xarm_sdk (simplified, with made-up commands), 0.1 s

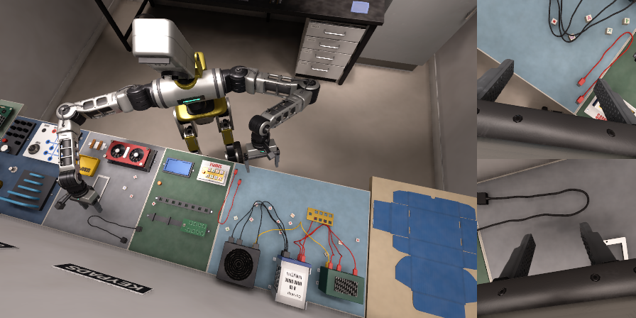R 445 -547 947, 40 -17 -90, -40 -92 -1, 62. L 440 242 1064, 44 0 -90, 0 -100 0, 110. Base. Camera 710 134 1935, -35 2 -94, 18 98 -5
right.set_servo_cartesian([445.0, -547.3, 946.6, -179.7, -25.6, -23.8])
right.set_gripper_position(479)
left.set_servo_cartesian([440.2, 242.2, 1063.6, 179.8, -26.0, -0.1])
left.set_gripper_position(850)
base.move(0.0, 0.0, 0.0)

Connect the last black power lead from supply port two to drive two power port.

right.set_servo_cartesian([444.6, -590.3, 933.5, -180.1, -25.9, -26.6])
left.set_servo_cartesian([438.6, 248.0, 1064.6, 179.8, -26.0, -0.1])
base.move(-0.1, 0.0, 0.0)
